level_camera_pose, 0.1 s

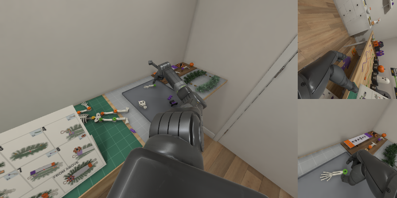R 59 492 784, -36 92 13, 33 0 94, 24, tips 15 19 124, 15 74 126, 6 43 74, -10 40 66, -21 39 59. L -594 452 -510, -93 6 35, 26 -57 78, 96, tips 15 12 123, 21 -106 124, 4 -106 125, -13 -107 122, -28 -104 102. Base. Head -69 41. Camera 554, 1 66 75, 100 -2 0
R515623446464592513533500594024t500500500i500500500m500500500r500500500l500500500 L352613123407506535526443578096t500500500i500500500m500500500r500500500l500500500 B500500500 E500500

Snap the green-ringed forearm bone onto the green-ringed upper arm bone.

R518626446465593513534500594024t500501500i500499500l499500500
